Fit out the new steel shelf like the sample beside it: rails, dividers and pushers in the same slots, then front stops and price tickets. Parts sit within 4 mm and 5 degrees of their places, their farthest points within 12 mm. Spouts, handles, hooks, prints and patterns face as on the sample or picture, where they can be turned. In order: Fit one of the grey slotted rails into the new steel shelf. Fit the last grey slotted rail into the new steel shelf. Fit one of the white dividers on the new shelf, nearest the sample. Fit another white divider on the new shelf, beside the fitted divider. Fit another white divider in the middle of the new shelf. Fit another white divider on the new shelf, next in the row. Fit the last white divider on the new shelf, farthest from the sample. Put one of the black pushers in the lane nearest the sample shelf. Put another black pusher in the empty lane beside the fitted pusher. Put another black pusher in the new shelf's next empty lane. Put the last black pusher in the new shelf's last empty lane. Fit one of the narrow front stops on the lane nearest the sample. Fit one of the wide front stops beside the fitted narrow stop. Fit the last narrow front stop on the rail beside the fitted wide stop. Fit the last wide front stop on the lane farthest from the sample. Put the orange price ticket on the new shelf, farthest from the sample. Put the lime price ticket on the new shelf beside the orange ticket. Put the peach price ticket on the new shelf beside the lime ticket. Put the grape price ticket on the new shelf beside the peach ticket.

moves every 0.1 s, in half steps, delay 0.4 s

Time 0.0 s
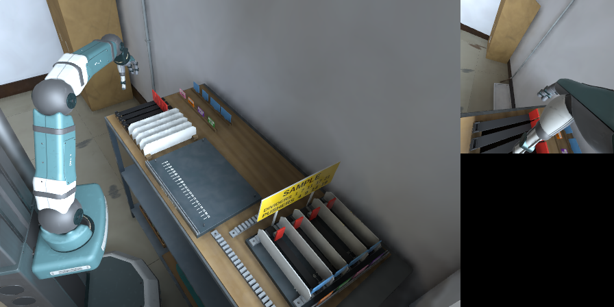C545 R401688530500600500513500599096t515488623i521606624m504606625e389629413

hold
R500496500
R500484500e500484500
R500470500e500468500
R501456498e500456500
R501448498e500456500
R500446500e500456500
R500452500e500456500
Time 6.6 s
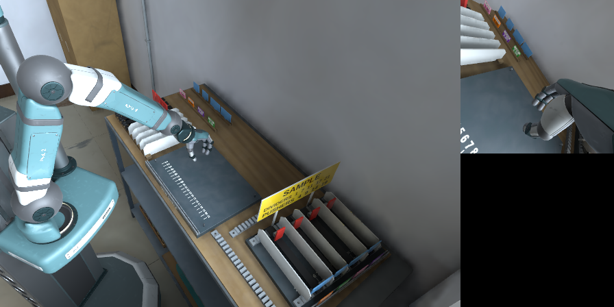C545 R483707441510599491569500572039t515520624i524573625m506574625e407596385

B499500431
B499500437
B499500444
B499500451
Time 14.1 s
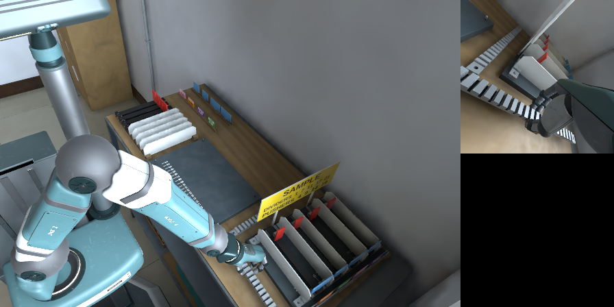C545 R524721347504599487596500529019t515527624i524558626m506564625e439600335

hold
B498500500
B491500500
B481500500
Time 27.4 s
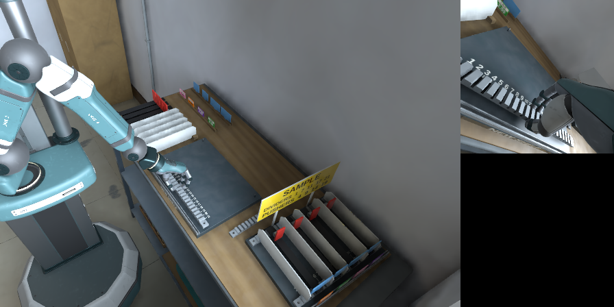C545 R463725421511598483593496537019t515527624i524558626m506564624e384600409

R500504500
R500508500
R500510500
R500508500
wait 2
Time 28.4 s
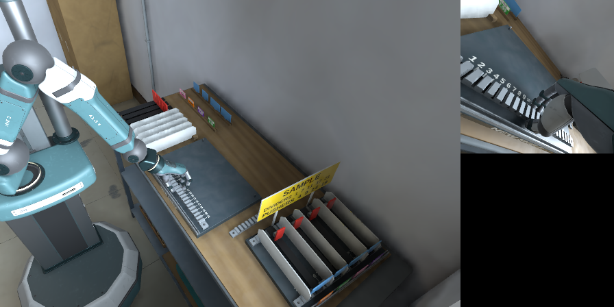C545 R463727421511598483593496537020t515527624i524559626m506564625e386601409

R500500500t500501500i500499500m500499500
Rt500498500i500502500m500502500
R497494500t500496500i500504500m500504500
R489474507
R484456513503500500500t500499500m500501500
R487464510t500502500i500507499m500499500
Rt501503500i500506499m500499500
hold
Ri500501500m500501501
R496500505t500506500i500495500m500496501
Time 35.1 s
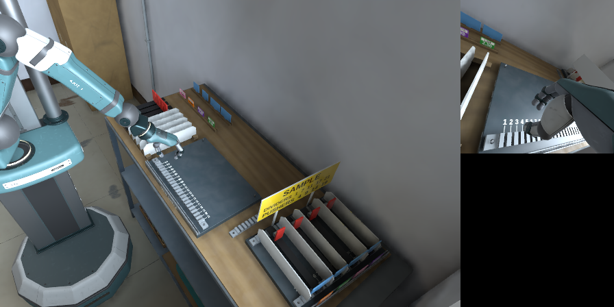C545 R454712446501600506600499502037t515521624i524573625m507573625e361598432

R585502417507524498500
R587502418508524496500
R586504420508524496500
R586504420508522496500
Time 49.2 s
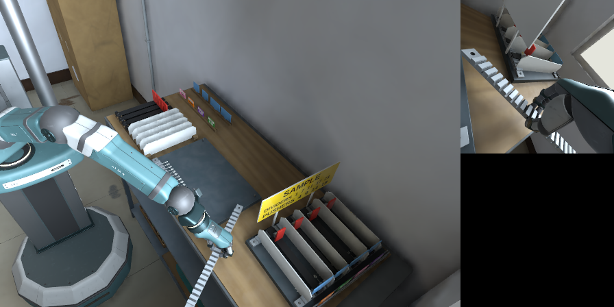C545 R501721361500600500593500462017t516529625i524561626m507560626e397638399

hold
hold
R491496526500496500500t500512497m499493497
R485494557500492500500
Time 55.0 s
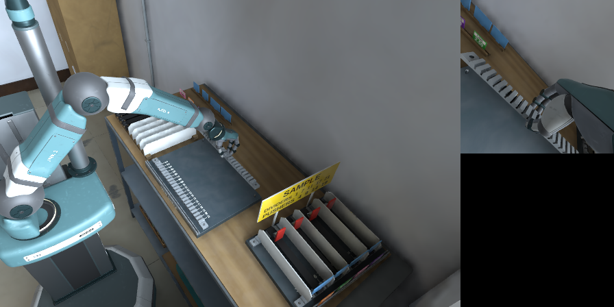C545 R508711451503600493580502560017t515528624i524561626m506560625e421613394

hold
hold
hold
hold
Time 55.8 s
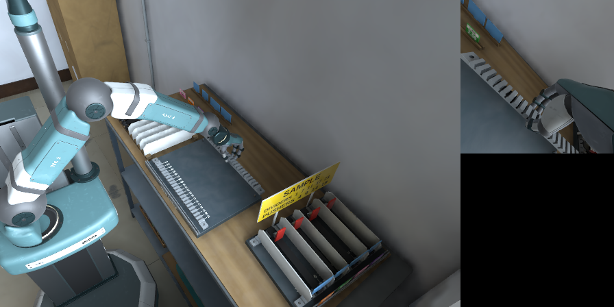C545 R510711448503600493580502560017t515528624i524561626m506560625e422613393

R481508533507500498500
R479526535507498498500
R486546527
R494552513503500500500
R498542506
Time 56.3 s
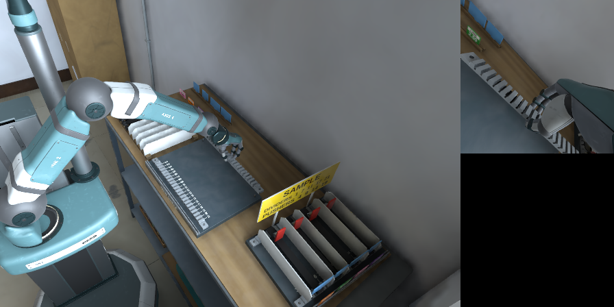C545 R509712450504600495580500560017t515528624i524561626m506560625e422613393

R497524500501500498500
hold
hold
R500500500
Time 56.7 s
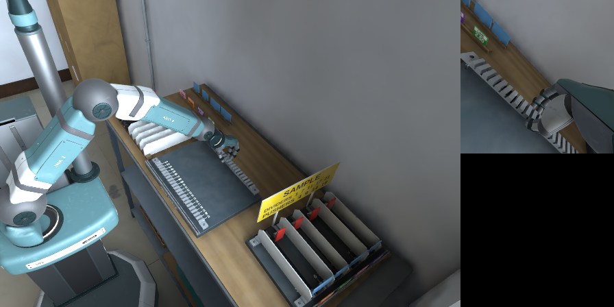C545 R506721455504600497580498560017t515528624i524561626m506560625e424616397

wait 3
R498490499
R498482499
hold
R500494500
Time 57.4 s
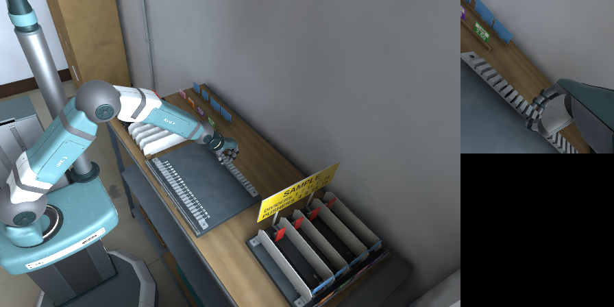C545 R506723455505600498580497560017t515528624i524561626m506560625e425617397

hold
hold
B501500500
B509500500
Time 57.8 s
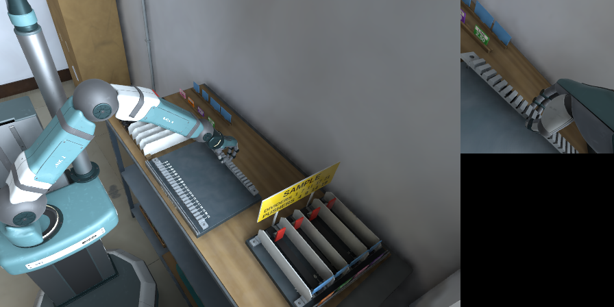C545 R506721455505600498580497560017t515528624i524561626m506560625e424616397

B522500500
B530500500
B527500499
hold
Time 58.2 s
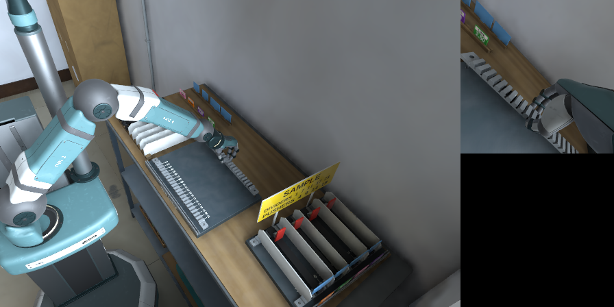C545 R506721455505600498580498560017t515528624i524561626m506560625e424616397

hold
hold
hold
hold
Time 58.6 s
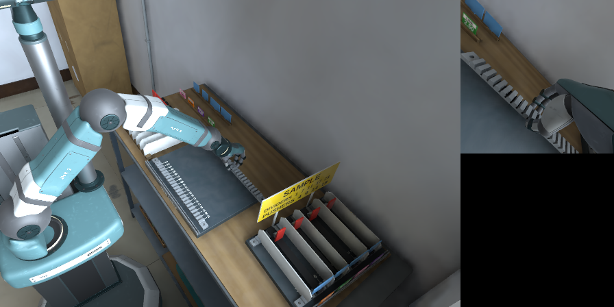C545 R513721446505600498580498560017t515528624i524561626m506560625e430616388

hold
hold
hold
hold
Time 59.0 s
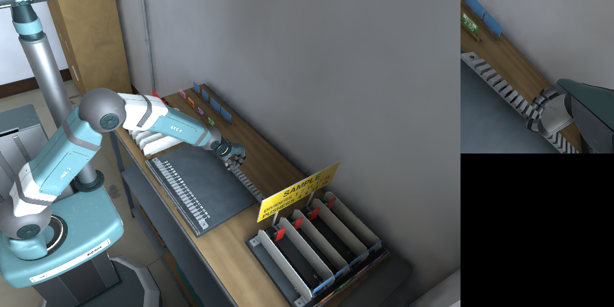C545 R513721446505600498580498560017t515528624i524561626m506560625e430616388

Ri499495498
hold
hold
R486500517500498503500
R474500535502496504500
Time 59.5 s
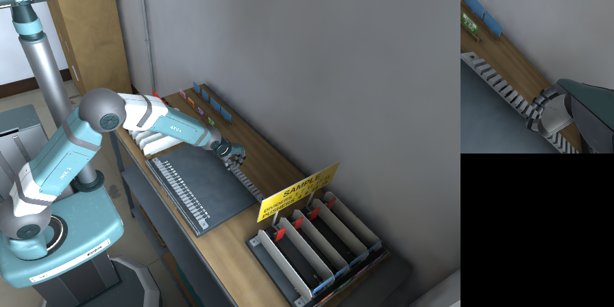C545 R513721446505600498580498560017t515528624i524561626m506560625e430616388

R470506543502496504500
R475512537
R485512521502498501500
hold
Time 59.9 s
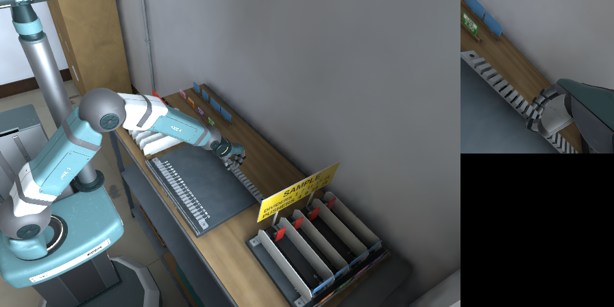C545 R511721449504600498579498561017t515528624i524561625m506560625e429616390

hold
R499498502
hold
hold
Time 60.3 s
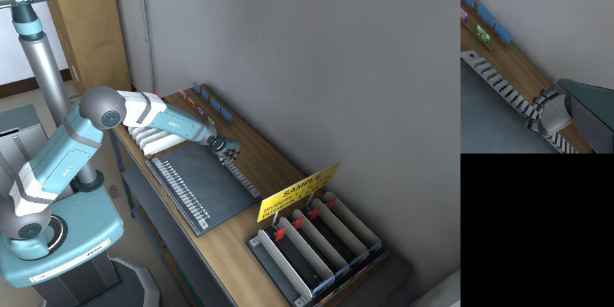C545 R507723455502600499578499562017t515528624i524561625m506560625e429617392

hold
R498498499499500502500
R499496502497500503500
R499500502
R500506500
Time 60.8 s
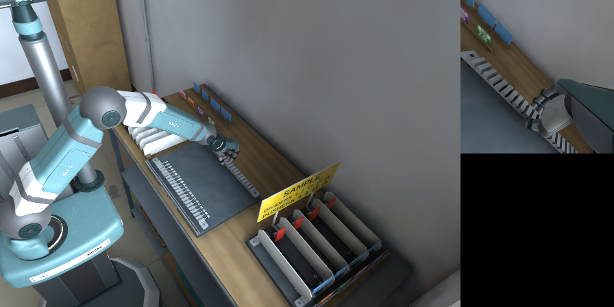C545 R507723455502600499578499562017t515528624i524560625m506560625e429617392

R500508497
R500508500
R500510500
R500510500
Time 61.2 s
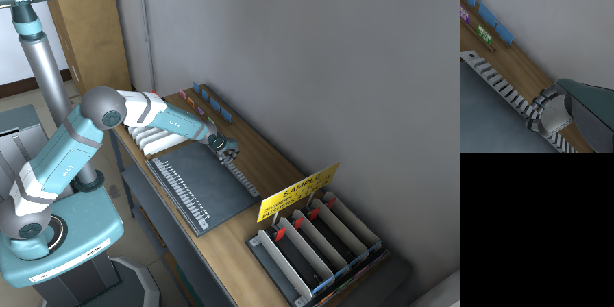C545 R506723455501600498578501562017t515528624i524560625m506560625e429618392

R498508499
hold
hold
hold
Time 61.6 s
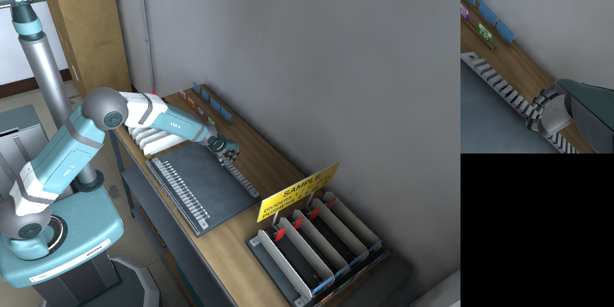C545 R506725455501600498578501562017t515528624i524561625m506559625e430618393

hold
R498502499
R498506499
R498510499
R500508500
R500504500
hold
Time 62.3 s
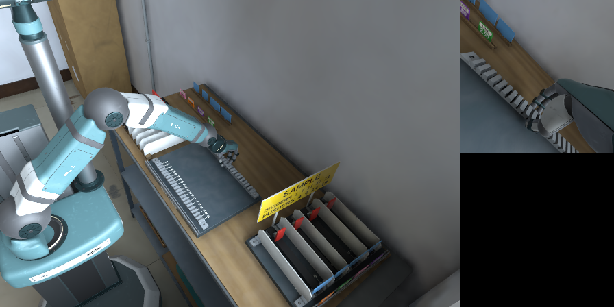C545 R506726455501600498578500562017t515528624i524561625m506560625e430619393

hold
hold
hold
Rt500506499i499498500m500497499
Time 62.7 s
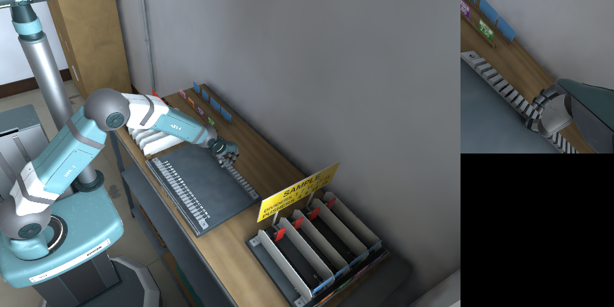C545 R506727455501600498578500562018t515527624i524561626m506560625e431620393

R498500499t500501500i500499500m500499500
Rt500498500i500502500m500502500
R497496500t500496500i500504500m500504500
R491474508502500501500
R486452514t500499500
R488462511t500501500i500503500m500503500
R495484503t500502500m500503500
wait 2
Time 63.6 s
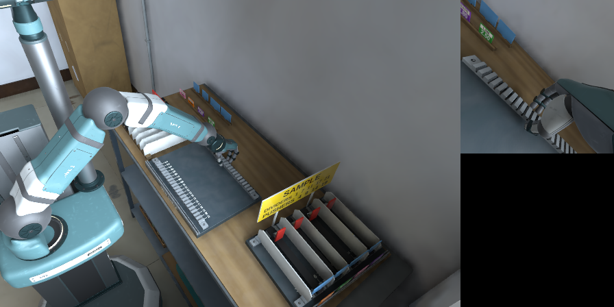C545 R505723456500600499578501562025t515524624i524565626m506564625e429618393

R477498528502496501500t500506500i500494500m500496500
R455498556502490501500
R438496576502486501500t500506500i500493499m500495500
R437498578503488503500t500505500i500493499m500495500
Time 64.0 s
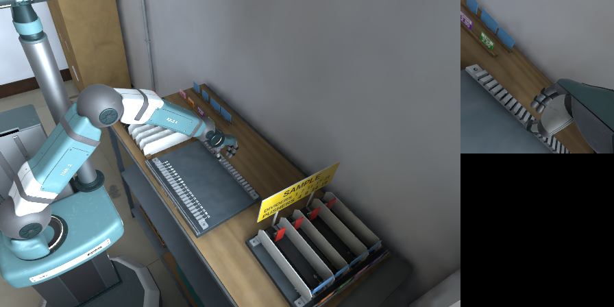C545 R504720457500600499578501563026t515525624i524567626m506566625e427616392

R452508559503492503500t500505500i500494500m500495500
R472522534502494501500t500505500m500495500
R489532514t500505500i500495500m500495500
R496530505t500505500i500494500m500495500
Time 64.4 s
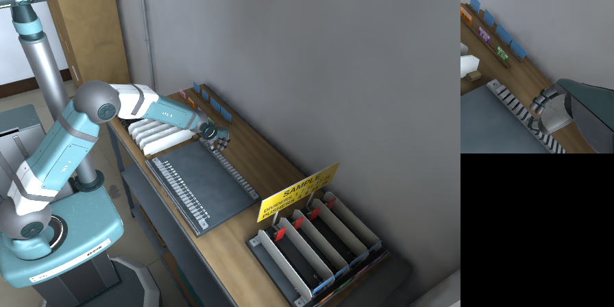C545 R495719469499600500573501568014t515532624i524560625m506562625e425616396

R496524499500500500500t500505500m500496500
Rt500502499i500500499m500501500
Rt501506498i500499499m500500499
Rt501510496i499497498m500498499
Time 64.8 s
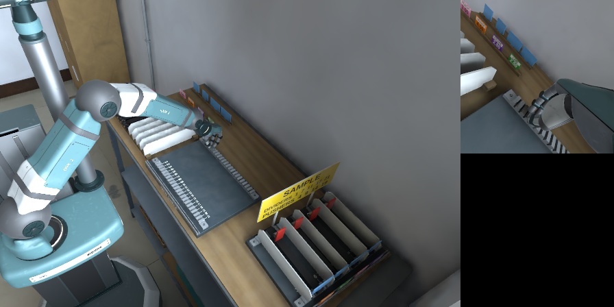C545 R491723475499600501571500570001t515538625i524553625m506555625e423619400

Rt502512496m500497499
hold
hold
R500482500i499498499
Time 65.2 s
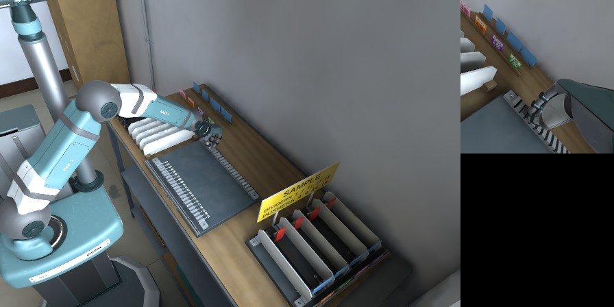C545 R490724475499600502571499570000t514538625i524551625m506553624e424619401

R500448500
R502420501i499497499m500498499
R500420497t502508497
R500448500
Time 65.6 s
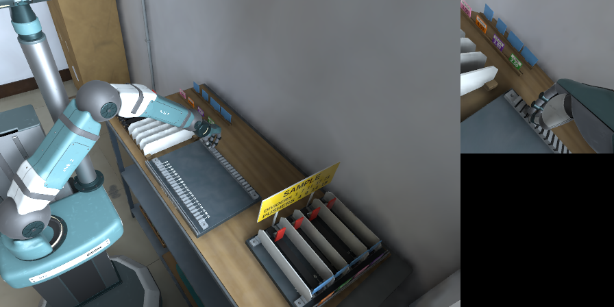C545 R490724475499600502571500570000t514540624i523549624m506551624e424619401

R500480500
hold
hold
Rt501501500i500499500m500501501
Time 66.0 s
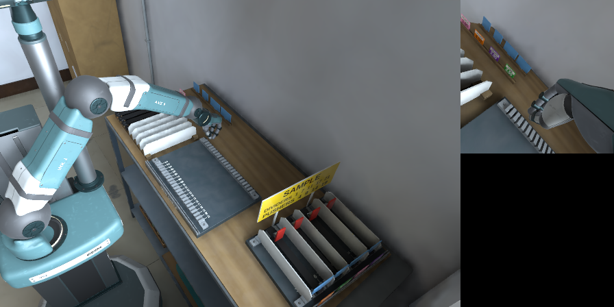C545 R490709475499600501571500570000t514543623i523550625m506552624e420614397

Rt501500500
Rt501501500
Rm500499500
hold
B494500500
Rt501503499 B483500500
B471500501
B460500502
